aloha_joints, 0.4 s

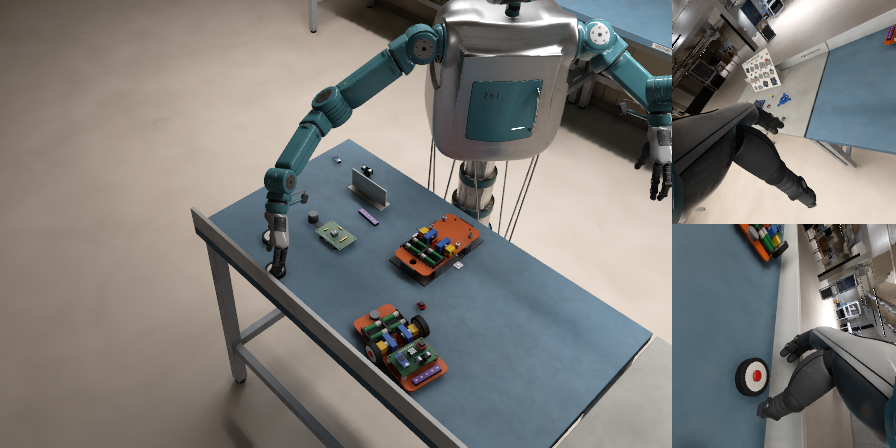R joints 17 57 -9 51 75 -37 -53, 442 -674 58, 6 -33 -94, 99 16 0, 77, tips 15 1 125, 24 92 125, 6 92 125. L joints 47 45 -21 122 46 -105 38, 467 280 327, 0 0 -100, -100 0 0, 96, tips 15 12 123, 21 -106 124, 4 -106 125. Torso joints 430. Base. Camera 1694 -547 1389, -72 3 -69, 4 100 0
[0.824, 0.779, -0.366, 2.129, 0.807, -1.838, 0.656, 1.00, 0.015, 0.012, 0.123, 0.021, -0.106, 0.124, 0.004, -0.106, 0.125, 0.299, 1.002, -0.159, 0.898, 1.318, -0.645, -0.925, 0.80, 0.015, 0.001, 0.125, 0.024, 0.092, 0.125, 0.006, 0.092, 0.125, 0.430, 0.000, 0.000, 0.000]

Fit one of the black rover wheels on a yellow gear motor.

[0.825, 0.778, -0.367, 2.128, 0.807, -1.839, 0.656, 1.00, 0.015, 0.012, 0.123, 0.021, -0.106, 0.124, 0.004, -0.106, 0.125, 0.305, 0.995, -0.156, 0.880, 1.328, -0.640, -0.964, 0.80, 0.015, 0.000, 0.125, 0.024, 0.093, 0.125, 0.006, 0.092, 0.125, 0.430, 0.000, 0.000, 0.000]
